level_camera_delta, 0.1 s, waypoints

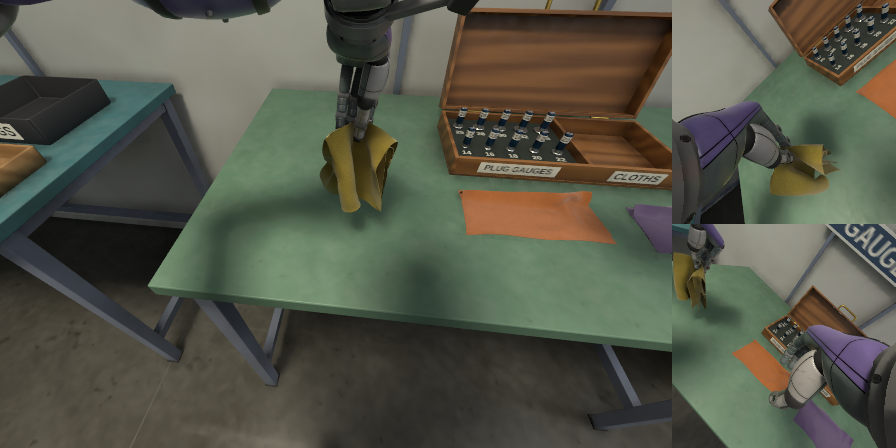R 374 138 212, -1 100 0, -17 -1 99, 46, tips 15 16 124, 21 78 125, 4 78 125, -12 77 122. L 33 200 354, -10 99 -10, -17 -12 -98, 0, tips 15 -40 125, 23 -52 126, 2 -47 125, -13 -47 122. Base. Head 9 49. Camera 388, 0 75 66, 100 0 0

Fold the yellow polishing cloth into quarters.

R500500500500500500501t500499500i500500500m500500501r499501501 L500505492483499501501t503466483i496521490m503509495r500499500 B500500500 E500498
